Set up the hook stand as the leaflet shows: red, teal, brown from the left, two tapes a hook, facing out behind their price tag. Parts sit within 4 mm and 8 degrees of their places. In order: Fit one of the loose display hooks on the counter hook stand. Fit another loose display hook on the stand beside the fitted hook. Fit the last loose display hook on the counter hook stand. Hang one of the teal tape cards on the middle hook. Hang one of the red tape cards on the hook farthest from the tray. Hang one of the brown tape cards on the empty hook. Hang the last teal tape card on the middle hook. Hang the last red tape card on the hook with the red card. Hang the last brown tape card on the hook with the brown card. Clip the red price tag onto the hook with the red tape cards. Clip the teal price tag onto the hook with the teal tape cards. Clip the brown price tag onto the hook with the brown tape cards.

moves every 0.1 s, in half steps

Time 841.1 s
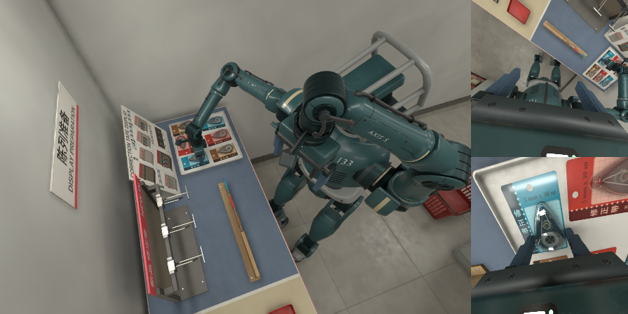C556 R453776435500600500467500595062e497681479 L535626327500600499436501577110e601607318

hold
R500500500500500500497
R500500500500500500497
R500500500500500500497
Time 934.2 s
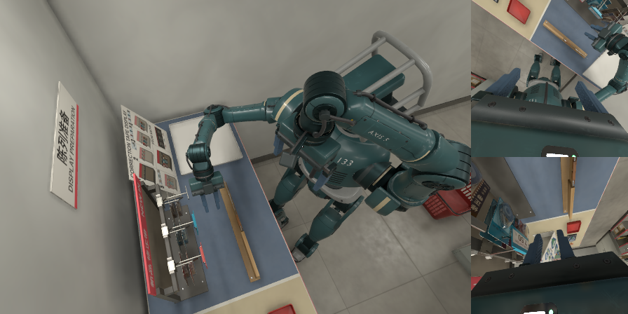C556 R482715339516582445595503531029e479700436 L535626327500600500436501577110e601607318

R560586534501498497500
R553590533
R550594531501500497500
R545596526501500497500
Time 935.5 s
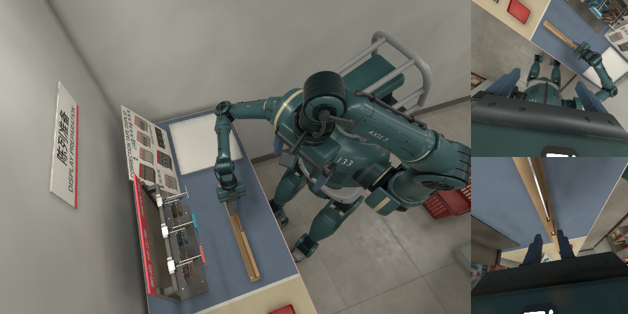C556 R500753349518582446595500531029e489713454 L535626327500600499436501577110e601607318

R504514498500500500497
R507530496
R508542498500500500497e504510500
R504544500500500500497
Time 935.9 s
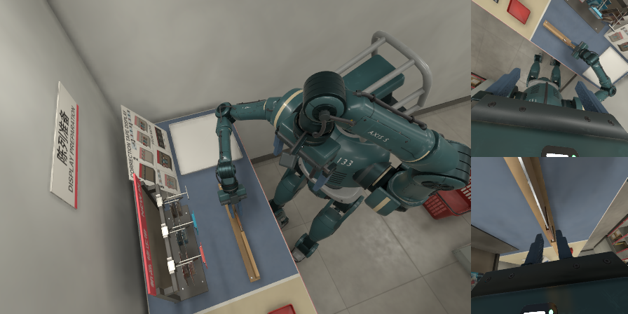C556 R501760348518582446595500531023e490714453 L535626327500600499436501577110e601607318

R503540501500500500497
R502530499500500500497
R500518500500500500497
hold
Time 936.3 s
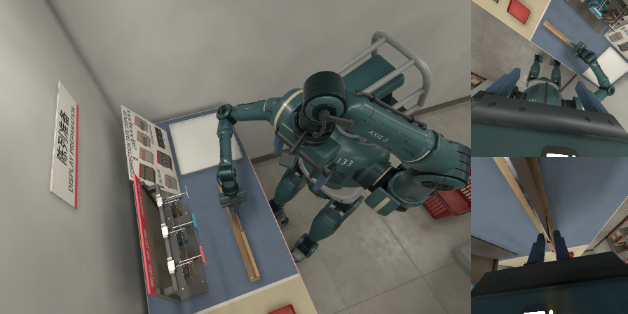C556 R501766348518582446595500531019e491717453 L535626327500600499436501577110e601607318

hold
hold
R500498500500500500497
hold
R500500500498500501497
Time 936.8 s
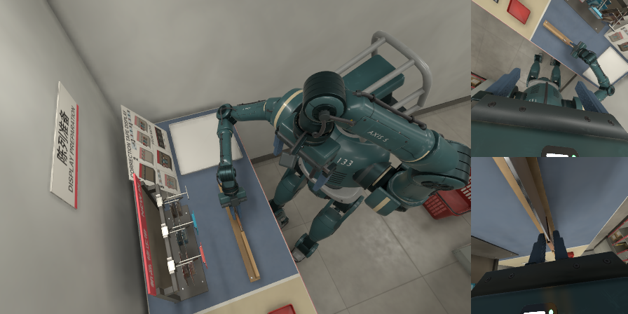C556 R501765348518582446595500531016e491717453 L535626327500600499436501577110e601607318

hold
R500500500500500500497
hold
R500500500500500500497
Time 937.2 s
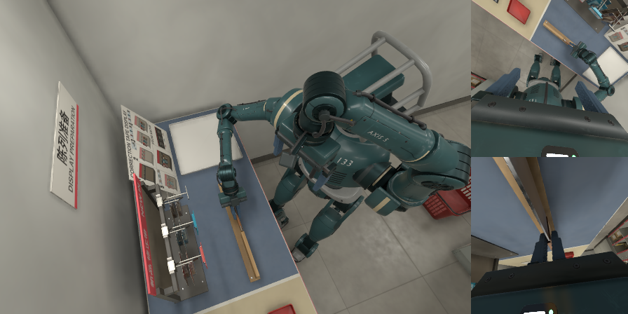C556 R501765348518582445595500531010e491716454 L535626327500600499436501577110e601607318

hold
hold
hold
R502490499
R502474499
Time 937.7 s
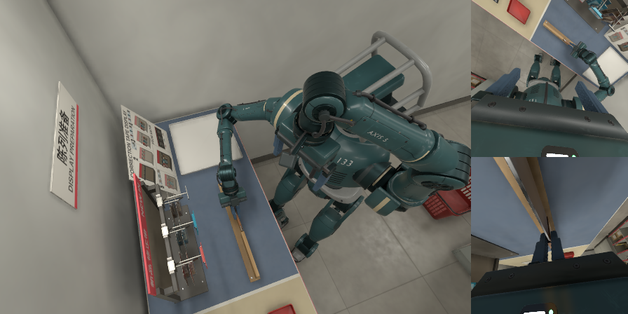C556 R501765348518582445595500531008e491716454 L535626327500600499436501577110e601607318

R504450507
R506432517499498498500
R499418525
R482410532499498498500
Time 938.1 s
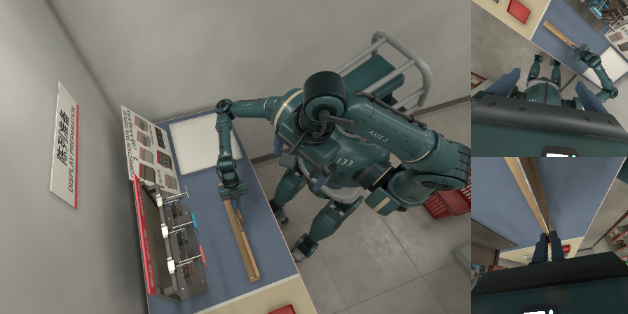C556 R502753351519581445595500532008e489710457 L535626327500600499436501577110e601607318

R462410531500498500500
R443414525
R430420518501500502500
R422426515499500503500
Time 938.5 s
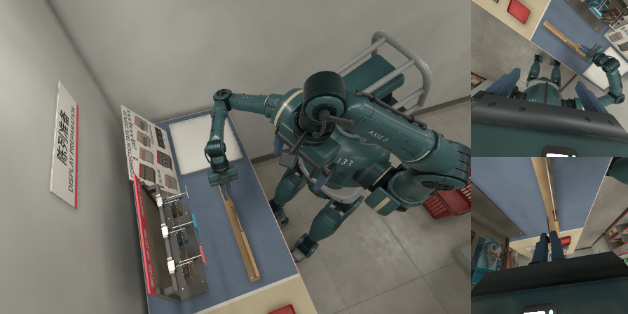C556 R490732358518582445595500533008e488700461 L535626327500600499436501577110e601607318

R419430513499500503500
R418432511499502503500
R416432507
R416434507501502502500
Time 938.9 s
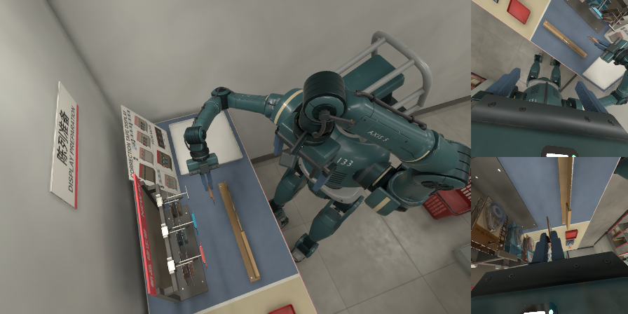C556 R472716360517581444595502532008e485696458 L535626327500600499436501577110e601607318

R428446504
R443462498
R464480496
R485492497
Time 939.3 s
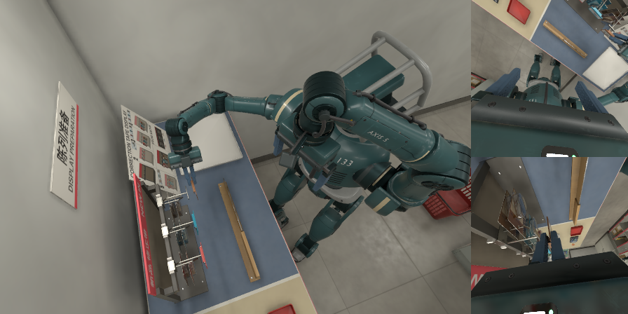C556 R460707361516582445595502532008e481695452 L535626327500600499436501577110e601607318

hold
hold
hold
hold
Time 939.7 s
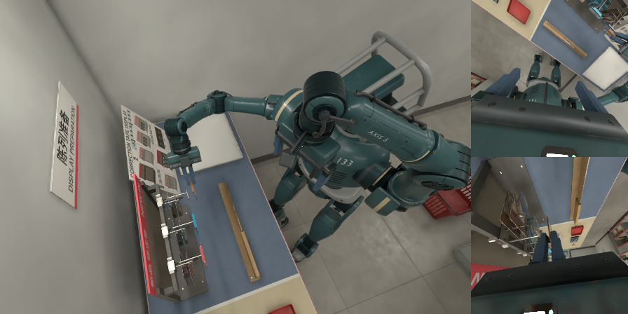C556 R459707360516582445595503531008e481695451 L535626327500600499436501577110e601607318

R488504495
R477506490498500501500
R474508489
R478512489
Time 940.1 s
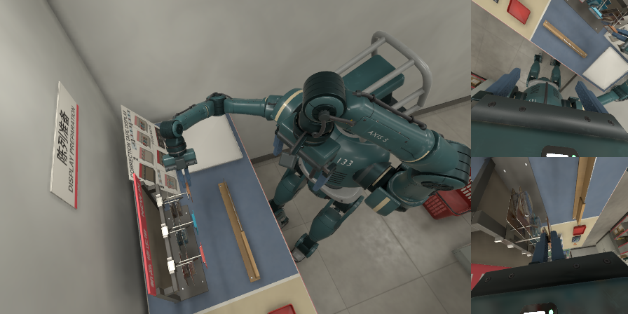C556 R455708358516581444595503531008e481695449 L535626327500600499436501577110e601607318

R487516493
R494520496e502500504
R497518499
R498516501
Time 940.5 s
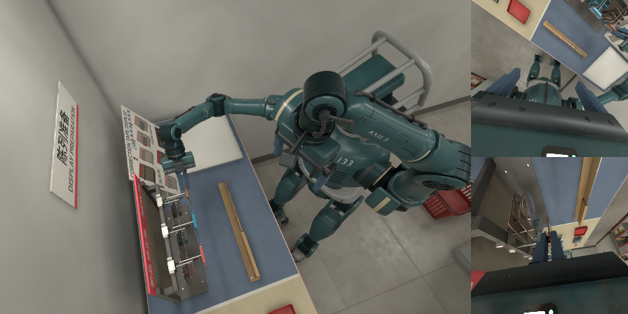C556 R454712358516581444595503531008e481696448 L535626327500600499436501577110e601607318

R498512501
R500504500
hold
hold
R500502500500500500518
